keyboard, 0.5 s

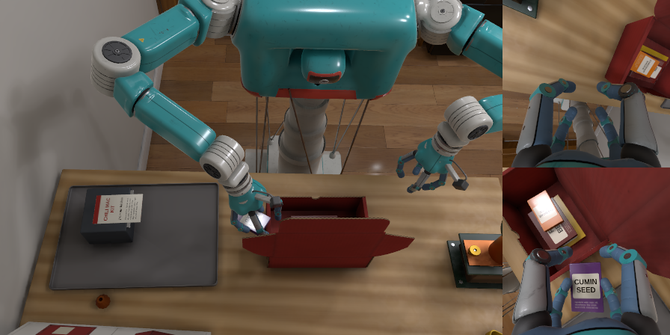R 25 950 427, 39 89 -24, -91 34 -23, 63, tips 0 -35 123, 34 0 123, 0 41 124, -42 0 124. L 381 931 525, -22 97 -10, -42 -19 -89, 45, tips 0 29 123, 29 0 123, 0 -29 123, -29 0 123. Base. Camera 1899, 0 86 51, 100 0 0

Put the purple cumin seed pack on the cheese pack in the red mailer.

R> d125 w10 k1 q22 l4 x15 middle 0 -5 -2 ring 5 0 -4 L> x1
